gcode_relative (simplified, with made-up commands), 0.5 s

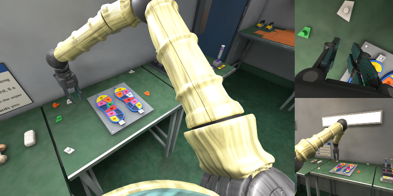R 826 -25 939, -2 0 -100, 24 -97 -1, 30. Base. Camera 120 -45 1481, 61 -39 -69, -54 -84 0

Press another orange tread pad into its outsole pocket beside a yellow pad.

G91 G1 X65.7 Y99.8 Z-9.9 A0.1 B-0.2 C10.1 S34.0
